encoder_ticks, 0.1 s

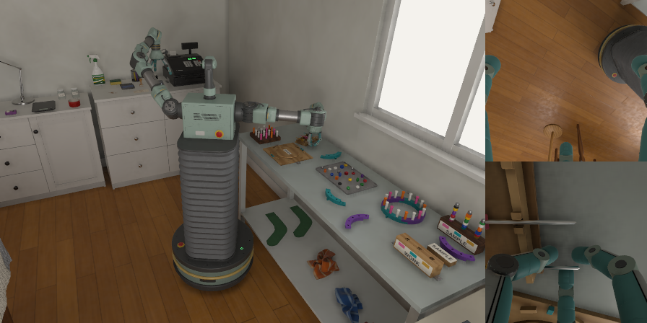R joints 100 98 -110 95 -121 96 -52, 296 -625 23, 0 0 -100, -93 -36 0, 17, tips 0 -19 147, 14 8 147, -13 8 147. L joints 141 42 -128 61 -111 138 -131, 498 414 399, 0 0 -100, 0 -100 0, 142, tips 0 82 147, 71 -41 147, -71 -41 147. Torso joints 319. Base. Camera -1811 -292 1044, 87 5 -49, 7 -100 2
3186,3159,798,3128,666,3143,1452,17,0,-19,147,14,8,147,-13,8,147,3655,2524,595,2742,783,3617,560,142,0,82,147,71,-41,147,-71,-41,147,319,0,0,2048

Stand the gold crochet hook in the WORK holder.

3186,3159,799,3128,666,3143,1452,13,0,-19,147,10,6,147,-10,6,147,3655,2524,595,2742,783,3618,560,142,0,82,147,71,-41,147,-71,-41,147,319,0,0,2048
